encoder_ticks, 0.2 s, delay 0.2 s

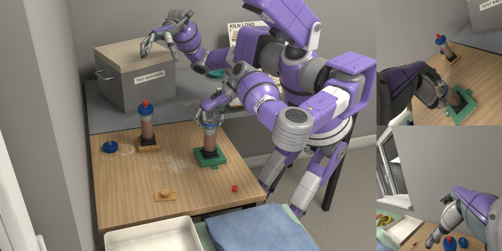R joints 37 62 39 124 -88 71 -135, 441 -302 361, 36 70 -62, 92 -17 35, 96, tips 15 -12 123, 21 106 124, 4 106 125, -13 107 122. L joints 114 14 -82 127 55 -91 78, 372 -102 152, 0 1 -100, -84 53 1, 42, tips 15 -18 124, 24 -75 125, 6 -74 125, -10 -40 63. Torso joints 413. Base. Camera 1072 714 818, -50 -68 -53, -81 59 0
2463,2759,2486,3457,1048,2851,516,96,15,-12,123,21,106,124,4,106,125,-13,107,122,3343,2205,1111,3496,2674,1015,2937,42,15,-18,124,24,-75,125,6,-74,125,-10,-40,63,413,0,0,2048

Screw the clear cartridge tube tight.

2464,2759,2486,3456,1048,2851,515,96,15,-12,123,21,106,124,4,106,125,-13,107,122,3319,2307,1140,3397,2953,1318,2237,27,15,-32,122,23,-67,124,6,-68,123,-10,-40,59,413,0,0,2048
